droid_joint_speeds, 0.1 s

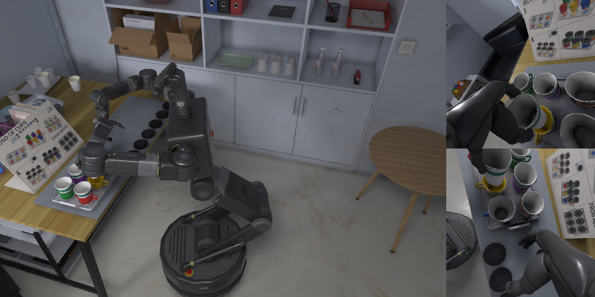R joints 91 54 -80 104 89 -96 31, 423 -251 916, -55 -19 -81, 76 28 -58, 78, tips 15 0 124, 24 93 126, 6 93 126, -10 40 66, -22 39 59. L joints 107 6 -103 95 66 -92 114, 501 -25 918, 0 0 -100, -91 -42 0, 62, tips 15 -8 125, 24 -86 125, 6 -85 125, -10 -41 64, -21 -39 57. Torso joints 237. Base. Camera -85 1235 2094, -3 -75 -66, -100 5 -1

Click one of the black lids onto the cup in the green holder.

[-0.17, 0.20, 0.09, 0.35, -0.07, 0.37, -0.81, 0.18, 0.000, 0.000, 0.000, 0.000, 0.000, 0.000, 0.000, 0.000, 0.000, 0.000, 0.000, 0.000, 0.000, 0.000, 0.000, 0.00, 0.00, 0.00, -0.01, 0.00, 0.00, -0.01, 0.38, 0.000, 0.000, 0.000, 0.000, 0.000, 0.000, 0.000, 0.000, 0.000, 0.000, 0.000, 0.000, 0.000, 0.000, 0.000, 0.000, 0.000, 0.000, 0.00]
